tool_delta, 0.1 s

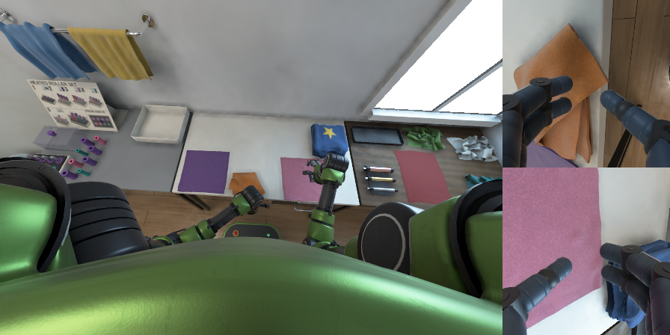R 312 813 353, -6 81 59, 4 -59 81, 26, tips 0 -22 146, 12 21 147, -12 21 147. L 13 901 224, 10 85 52, -16 52 -84, 26, tips 0 22 146, 12 -21 146, -12 -21 146. Base. Head 3 66. Camera 1730, 0 91 41, 100 0 0

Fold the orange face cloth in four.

R500500500500500500499i500500500m500500500 L500501502502500500499t500500500i500500500m500499500 B500500500
